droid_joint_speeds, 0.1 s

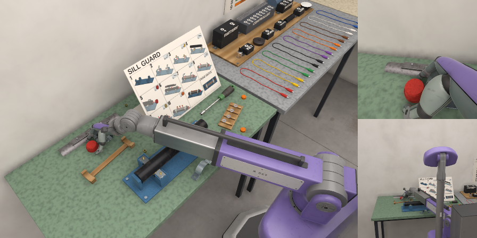R joints -22 94 195 10 -43 41, 808 368 14, 10 62 -78, 99 -16 0, 37, tips 16 9 122, 16 86 123, 6 36 87, -9 31 78, -19 32 71. Torso joints 468. Base. Camera 96 629 929, 45 -48 -75, -75 -66 -2

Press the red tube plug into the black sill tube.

[0.00, 0.00, 0.000, 0.00, 0.00, 0.00, 0.67, 0.000, 0.000, 0.000, 0.000, -0.010, 0.000, 0.000, 0.000, 0.000, 0.000, 0.000, 0.000, 0.000, 0.000, 0.000, 0.000, 0.000, 0.000, 0.00]
